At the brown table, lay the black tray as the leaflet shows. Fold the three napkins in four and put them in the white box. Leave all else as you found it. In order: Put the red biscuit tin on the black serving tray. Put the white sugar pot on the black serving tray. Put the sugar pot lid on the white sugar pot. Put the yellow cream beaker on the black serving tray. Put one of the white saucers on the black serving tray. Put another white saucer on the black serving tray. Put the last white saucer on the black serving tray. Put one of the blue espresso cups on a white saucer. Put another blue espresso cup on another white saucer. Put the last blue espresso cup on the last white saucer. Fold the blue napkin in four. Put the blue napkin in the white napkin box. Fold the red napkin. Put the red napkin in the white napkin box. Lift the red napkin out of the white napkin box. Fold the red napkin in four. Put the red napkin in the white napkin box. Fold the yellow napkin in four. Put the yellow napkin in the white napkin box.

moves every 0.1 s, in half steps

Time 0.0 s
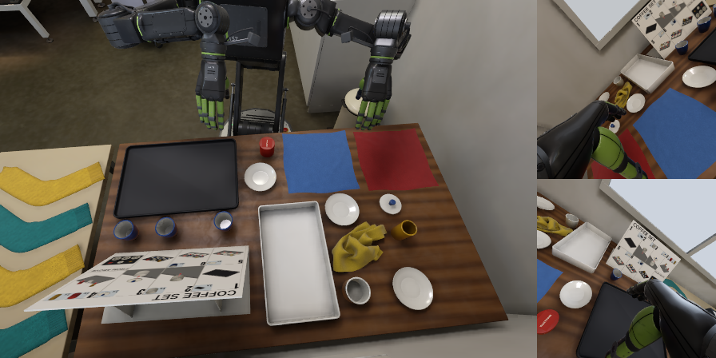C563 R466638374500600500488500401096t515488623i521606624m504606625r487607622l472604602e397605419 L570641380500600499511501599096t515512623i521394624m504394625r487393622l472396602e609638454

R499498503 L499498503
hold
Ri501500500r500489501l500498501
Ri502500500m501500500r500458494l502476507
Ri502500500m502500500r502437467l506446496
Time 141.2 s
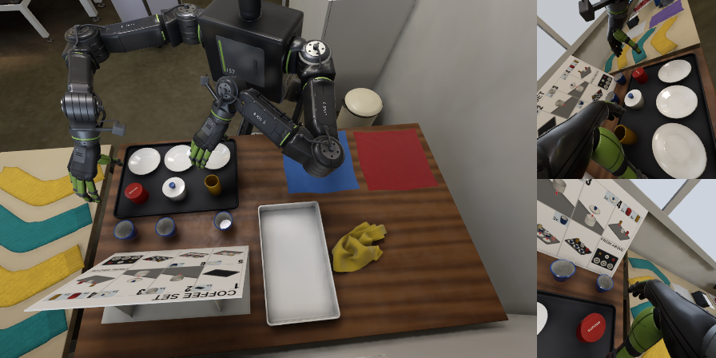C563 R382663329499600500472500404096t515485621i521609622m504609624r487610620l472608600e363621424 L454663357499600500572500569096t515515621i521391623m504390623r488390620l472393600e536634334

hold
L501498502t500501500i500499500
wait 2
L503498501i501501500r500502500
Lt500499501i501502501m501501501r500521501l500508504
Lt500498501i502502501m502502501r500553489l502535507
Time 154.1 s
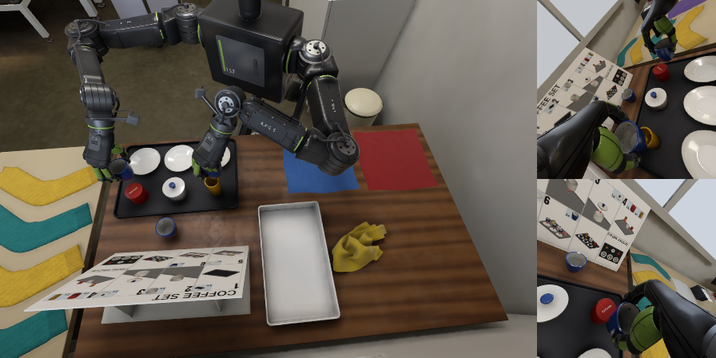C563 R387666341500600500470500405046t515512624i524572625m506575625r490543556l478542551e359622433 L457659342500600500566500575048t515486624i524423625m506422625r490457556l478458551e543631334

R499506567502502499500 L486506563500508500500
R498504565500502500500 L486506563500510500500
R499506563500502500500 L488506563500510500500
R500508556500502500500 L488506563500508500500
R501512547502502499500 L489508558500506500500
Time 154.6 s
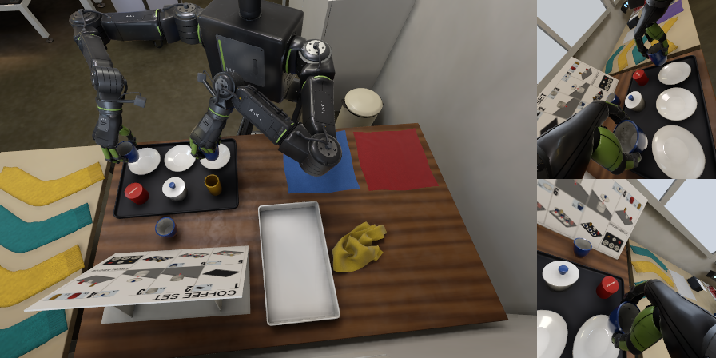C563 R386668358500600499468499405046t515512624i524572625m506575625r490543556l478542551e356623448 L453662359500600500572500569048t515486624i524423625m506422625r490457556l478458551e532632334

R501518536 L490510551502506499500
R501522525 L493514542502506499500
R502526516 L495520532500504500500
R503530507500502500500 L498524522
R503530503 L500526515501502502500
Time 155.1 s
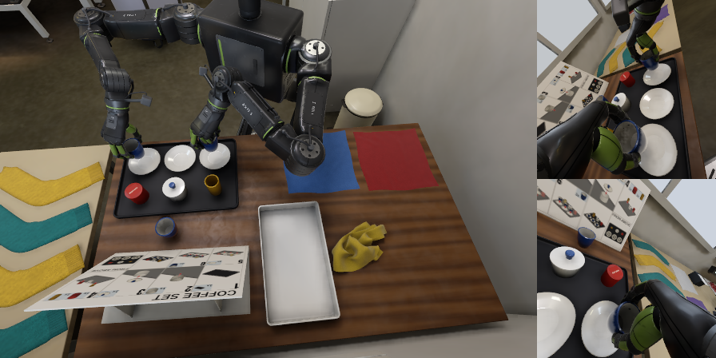C563 R386675365500600500467500406046t515512624i524572625m506575625r490543556l478542551e355626454 L450667370500600500575500566048t515486624i524423625m506422625r490457556l478458551e524635335

R503528501 L501530508
R503526501 L503532503
R502522499 L503532501e505516502
R503516501 L503532501e505514502
R503510501 L503528501e505514502
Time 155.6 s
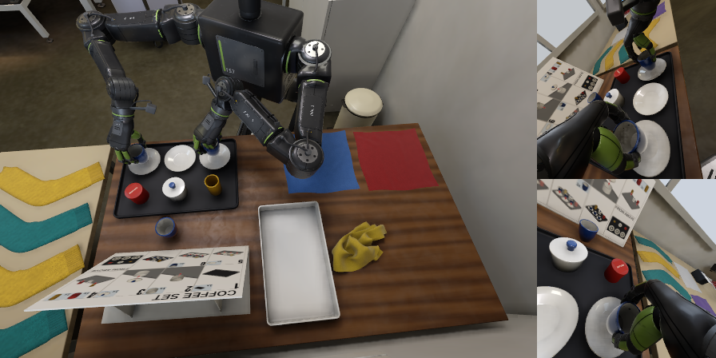C563 R386682365500600500467500406046t515512624i524572625m506575625r490543556l478542551e355629454 L450675371500600501576500565048t515486624i524423625m506422625r490457556l478458551e525640335

R503504501 L503524501
L503520501
L502516499
L502510499
L503506501
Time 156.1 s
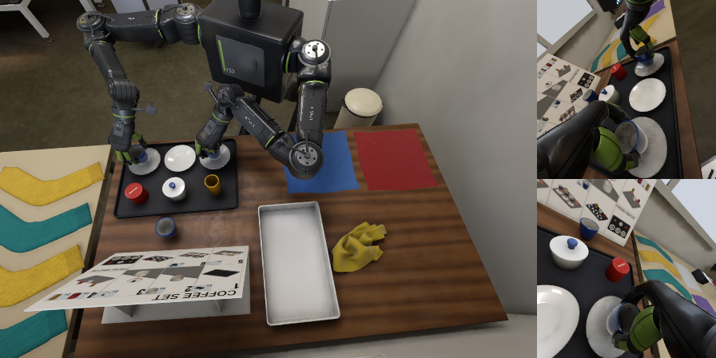C563 R386684365500600500467500406046t515512624i524572625m506575625r490543556l478542551e355629454 L450682371500600501576500565048t515486624i524423625m506422625r490457556l478458551e526644336

hold
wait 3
R503498501
R504498499 L504498499
hold
hold
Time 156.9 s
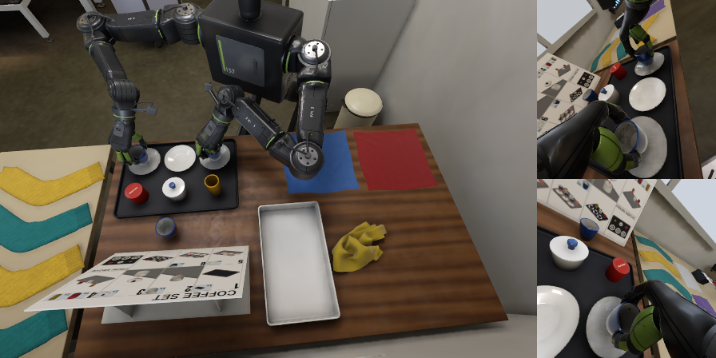C563 R386684364500600500467500406046t515512624i524572625m506575625r490543556l478542551e355629454 L450682370500600501576500565048t515486624i524423625m506422625r490457556l478458551e527644336

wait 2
R503498501 L503500501
R503502501 L503502501
R503504501 L503504501
R502504499 L503506501
R502506499 L503508501
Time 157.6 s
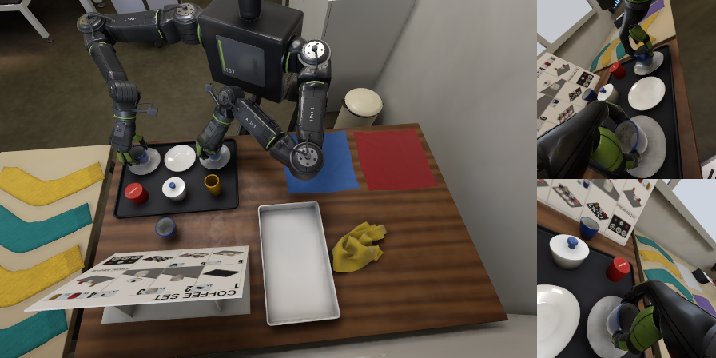C563 R386685364500600500467500406046t515512624i524572625m506575625r490543556l478542551e355630453 L450684371500600501576500565048t515486624i524423625m506422625r490457556l478458551e527645336

R503506501 L503506501
R503504501 L503504503
R503502501 L503502503
Re499492498 L503502501
hold
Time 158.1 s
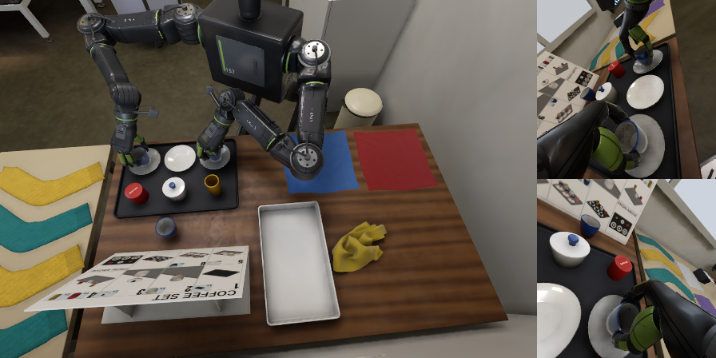C563 R386687364500600500467500406046t515512624i524572625m506575625r490543556l478542551e355629453 L450685371500600501576500565048t515486624i524423625m506422625r490457556l478458551e527646336

hold
hold
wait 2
Rt501509499i499496499m500495498 Lt501491499i499504499m500504499
Rt500501500i500499500m500499500 Lt500501500i500501500m500501500
Rt500498500i500502500m500502500 Lt500502500i500498500m500498500
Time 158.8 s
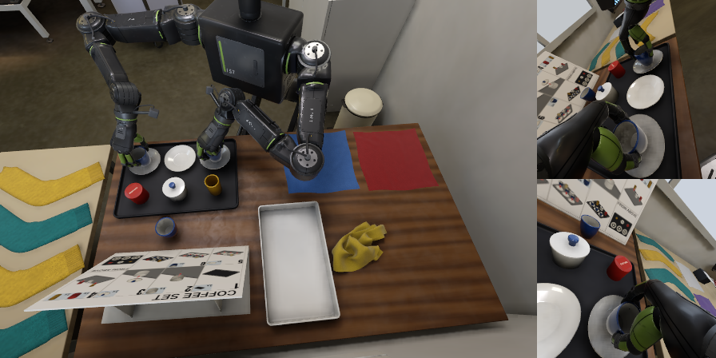C563 R386687364500600500467500406048t515511624i524572625m506575625r490543556l478542551e355629453 L450685371500600501576500565049t516487624i523423625m506422625r490457556l478458551e527646336

Rt500496500i500504500m500504500 Lt500504500i500496500m500496500
R503498501t500491500i500516500m500513500r500499502l500499501 Lt500509500i500488500m500489500r500501502l500501501
Rt500485500i500521500m500519500r500497503l501497503 Lt500514500i500484500m500485500r500503503l501503503
Rt500492500m500514500r500498506l501498506 Lt500510500i500488500r500502506l500501504
Rt500498500r500499504l501498505 Lr500501504l501501503
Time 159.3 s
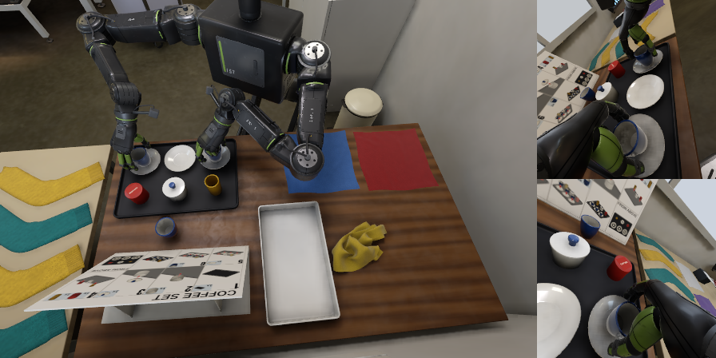C563 R386687364500600500467500406081t515497624i524593626m506593626r490540560l479540554e355629453 L450686371500600501576500565078t515500625i524407626m506407625r490460559l478460553e527646336

Ri500501500l500500502 Lm500499500r500500503l501500505
Rr500500502l500500502 Lr500500502
Rt500501500r500500502 Lr500500502l500500504
Rr500500502 Lr500500502l500500502
Rr500500502l500500502 Lr500500502
Rr500500502 Lr500500502
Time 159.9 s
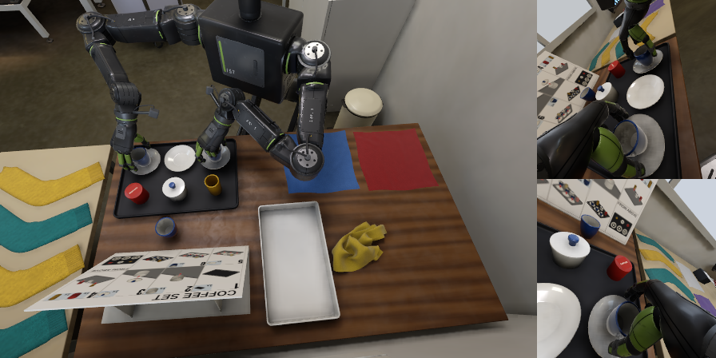C563 R386687364500600500467500406080t515499624i524594626m506594626r490540565l478539559e355629453 L450686371500600501576500565080t515501624i524406626m506406625r490460565l478461559e527646336

Rr500500502
R502496499 L501496502
R503492501l501500500 L501494502
R503486501 L503488501
R503480501 L504480500
R503472501 L503474501
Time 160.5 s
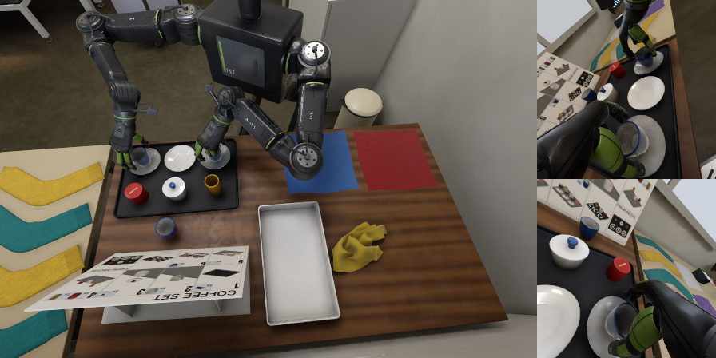C563 R386684364500600500467500406080t515499624i524594626m506594626r490540566l479539560e355628453 L450683371500600501576500565080t515501624i524406626m506406625r490460566l479461559e527645336

R503466501 L502466499
R503458501 L503460501
R503454501 L503456501e490468497
R505454496 L504456499
R509458490501498502500 L508458493500498500500
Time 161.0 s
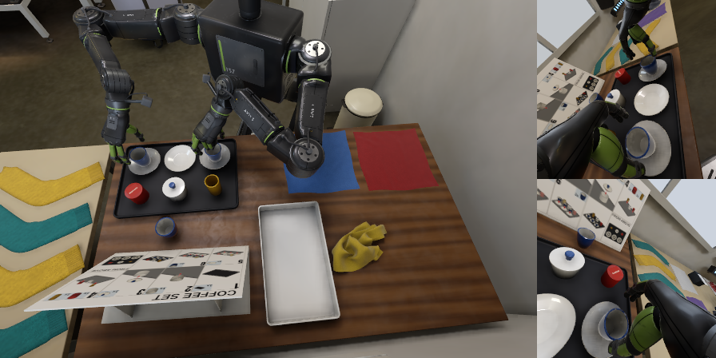C563 R386674364500600500467500406080t515499624i524594626m506594626r490540566l479539559e355625453 L450673371500600500576500565080t515501624i524406626m506406625r490460566l479461559e525638335

R514466481t500499500 L516462485500496500500
R519470471500496500500 L521466477500494500500
R525476460i500501500m500501500 L529470469500494500500
R530484451500494500500 L535476463500492500500
R536490443500494500500 L541480456500488500500
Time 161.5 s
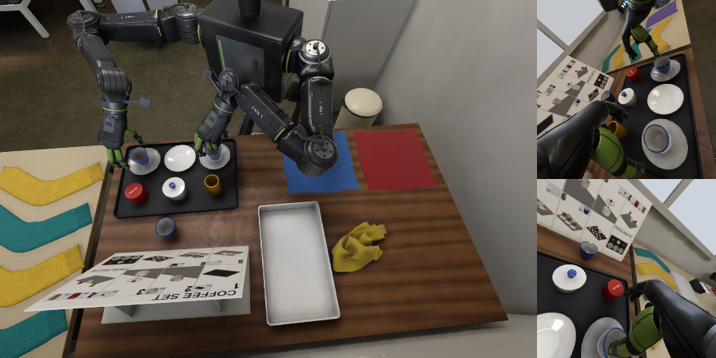C563 R391667355500600501471501404081t515498624i524595626m506595626r490540566l479539559e357622442 L456664363500600501572500570080t515501624i524406626m506406625r490460566l479461559e533634334

R539494435498494501500 L545484450500488500500
R540496433498492501500t500499500i500501500m500501500 L546486447500488500500
R539496435500492500500 L548488447500488500500
R539496435500494500500t500499500m500501500 L548488447499486498500t500499500
R539496435498494501500 L548488447497486499500e565490513
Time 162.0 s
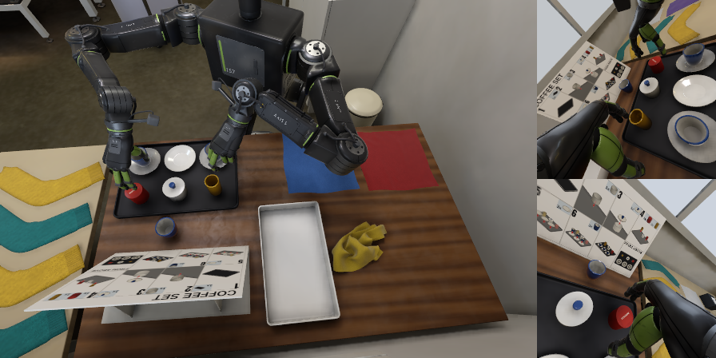C563 R402666336500600501477501403084t515497624i524596626m506596626r490540566l479539559e363621422 L469661349500600501563500578080t515501624i524406626m506406625r490460566l479461559e552632336

R538496433498492501500t500499500i500501500m500501500 L547490449498488501500t500497500i500501500m500502500e567490517
R538496433498492501500 L547492449500488500500t500492501i500504500m500505500r500499499l500500499
R539496435498494501500t500499500m500501500 L548494447500488500500t500497500i500501500m500502500r500500501l501500500
R539494435498494501500 L548496447500488500500t499501500m500499500r500500501
R538496438497492499500i500501500m500501500 L549498449500488500500t499503499i500501500m500499500
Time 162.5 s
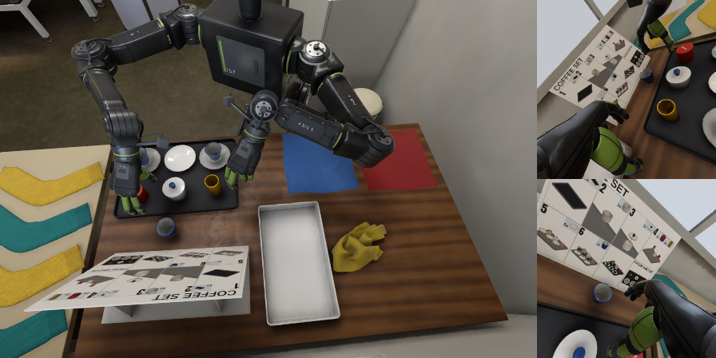C563 R412666317500600501484501401086t515496624i524597626m506597626r490540566l479539559e375621405 L482659333500600500553500585073t515496625i524407626m506408625r490460566l479461559e569631341

R534500444497494499500 L547498449500488500500i500501500
R528506450500496500500t500499500m500501500 L545498450500488500500t500498500m500502500
R522512459500496500500 L547498449500488500500t500492501i500503500m500505500r500500498l500500499
R518518469498496501500 L544498453497490499500t500496500i500501500m500501500r500500499l499500500
R513524478 L539498457497490499500t500501500i500501500r500500501
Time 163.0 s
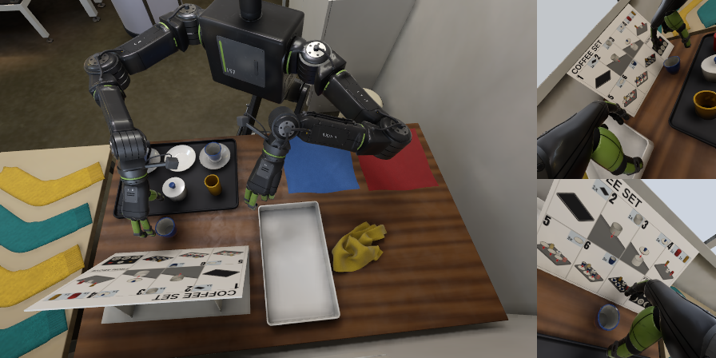C563 R420669303500600501489501401088t515495624i524598626m506598626r490540566l479539559e386623395 L495659319500600500544500590067t515493625i524410626m506411625r490460565l479461559e580631348

R507526486 L531498464500490500500t500503500m500499500r500500501l500500501
R504526494 L526496473500494500500t500502500i500501500
R504524499 L518496480498496501500
R502522499 L513498489498496501500
R500514500 L507498495
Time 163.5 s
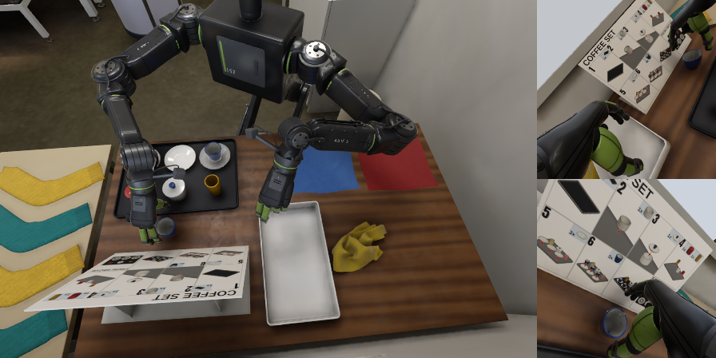C563 R422676301500600500489500401088t515495624i524598626m506598626r490540566l479539559e388627393 L502659311499600500538500592070t515496625i524411626m506410625r490460566l479461560e584631351

R500508500
hold
R499500503
hold
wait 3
R498498505 L495498504
